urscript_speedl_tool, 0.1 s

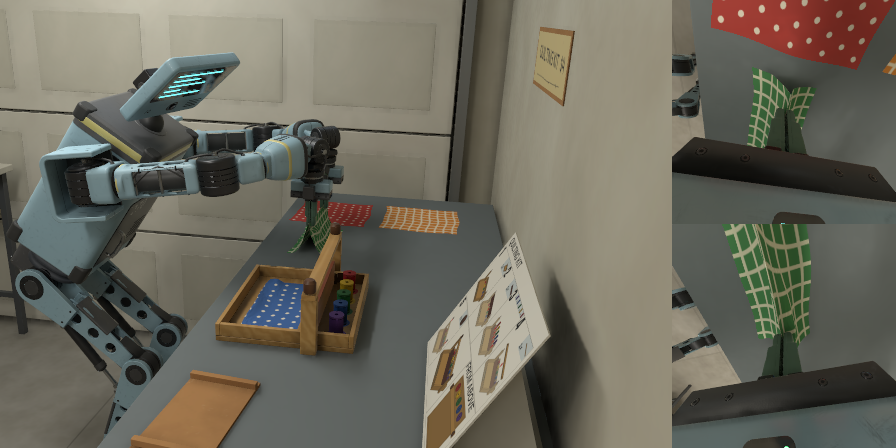R -54 570 1708, 0 100 0, 99 0 -17, 2. L -20 569 1882, 1 100 1, 99 -1 -17, 2. Base. Camera 662, 1 32 95, 100 -3 0

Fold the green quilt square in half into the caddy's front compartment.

speedl(in_tool([0.000, 0.001, -0.129, 0.00, 0.00, 0.00]), a=5) # right
rq_move(251) # right
speedl(in_tool([-0.001, -0.006, -0.127, 0.00, 0.00, 0.00]), a=5) # left
rq_move(253) # left
set_base([0.000, 0.000, 0.00])
